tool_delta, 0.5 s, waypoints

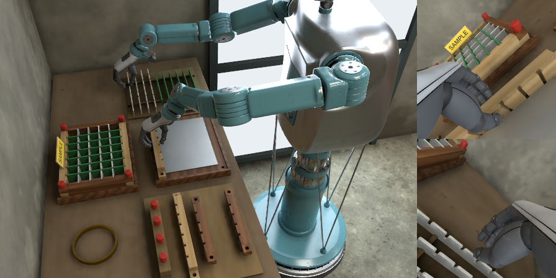R -327 994 1368, 0 100 0, -97 0 -23, 12, tips 15 33 124, 21 60 125, 4 60 125. L -187 1008 1051, -1 100 1, 98 0 21, 28, tips 15 -25 124, 21 -68 125, 4 -68 125. Base. Camera 1065, 0 69 73, 100 0 0

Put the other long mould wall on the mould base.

R500500500500500500501t500499500i500500500m500500500 L500500482500500500506t500502500i500498500m500497499 B500500500
